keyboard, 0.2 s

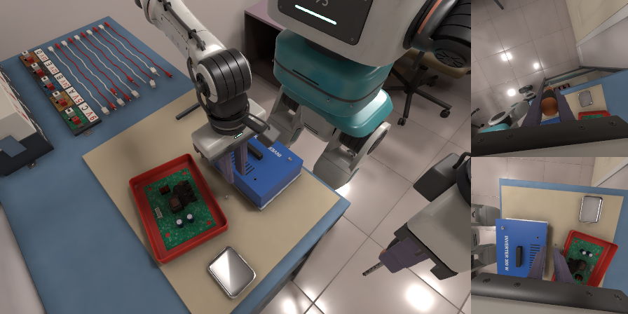R -27 498 305, 0 100 1, -78 1 -62, 21. L 196 360 95, 0 100 0, -85 0 -53, 29. Base. Camera 614, -4 82 57, 100 5 0

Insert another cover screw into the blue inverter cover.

R> a16 f32 s7 q2 L> x29
